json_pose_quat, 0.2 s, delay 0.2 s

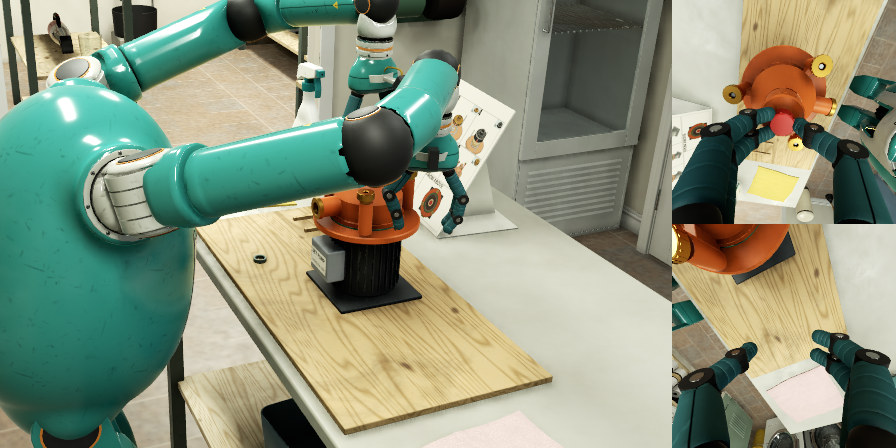R 461 -235 225, 0 0 -100, 93 -36 0, 59, tips 0 -39 145, 12 38 147, -12 37 147. L 458 -46 294, 1 0 -100, -99 -16 -1, 17, tips 0 17 144, 12 -17 146, -12 -16 146. Base. Camera -228 -1359 813, 39 82 -42, 91 -42 4
{"right": {"position": [0.461, -0.235, 0.225], "rotation": [0.001, 0.824, 0.566, -0.002], "gripper": 0.059, "thumb": [0.000, -0.039, 0.145], "index": [0.012, 0.038, 0.147], "middle": [-0.012, 0.037, 0.147]}, "left": {"position": [0.458, -0.046, 0.294], "rotation": [0.002, -0.763, 0.646, -0.002], "gripper": 0.017, "thumb": [0.000, 0.017, 0.144], "index": [0.012, -0.017, 0.146], "middle": [-0.012, -0.016, 0.146]}, "base": [0.000, 0.000, 0.000]}

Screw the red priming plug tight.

{"right": {"gripper": 0.060, "thumb": [0.000, -0.038, 0.145], "index": [0.012, 0.039, 0.146], "middle": [-0.012, 0.038, 0.147]}, "left": {"position": [0.459, -0.044, 0.292], "rotation": [0.001, -0.425, 0.905, 0.000], "gripper": 0.003, "thumb": [0.000, -0.013, 0.128], "index": [0.012, 0.006, 0.136], "middle": [-0.012, 0.007, 0.136]}}
